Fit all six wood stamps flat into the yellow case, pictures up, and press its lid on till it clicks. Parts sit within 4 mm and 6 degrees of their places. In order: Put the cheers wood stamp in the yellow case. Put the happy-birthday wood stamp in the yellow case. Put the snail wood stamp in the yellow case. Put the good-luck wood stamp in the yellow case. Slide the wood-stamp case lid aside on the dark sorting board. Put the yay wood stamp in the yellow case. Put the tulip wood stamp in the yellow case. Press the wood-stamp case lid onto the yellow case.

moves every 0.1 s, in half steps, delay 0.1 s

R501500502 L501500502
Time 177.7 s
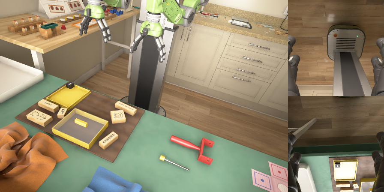C537 R448588483500600500592500461126t518426647i518574647m482574647r482426647e470553551 L516588449500600500408500539126t518574647i518426647m482426647r482574647e559553506

B503500501
B511499503
B523499506
B534499509
L495504489 B544498511
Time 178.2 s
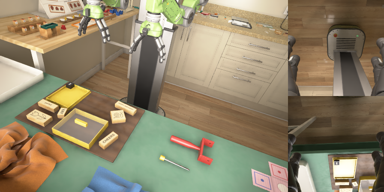C537 R446587476500600499593500463126t518426647i518574647m482574647r482426647e467553543 L514587443500600499407500537126t518574647i518426647m482426647r482574647e556553499

B551498513
B556498515
B558498515
B558497515
B555498514
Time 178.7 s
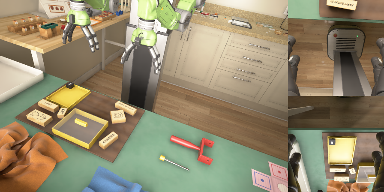C537 R437588445500600500595500468126t518426647i518574647m482574647r482426647e455553514 L507588415500600500405500532126t518574647i518426647m482426647r482574647e546553475

B550498513
B543499511
B534499509
B522499506
B510499503
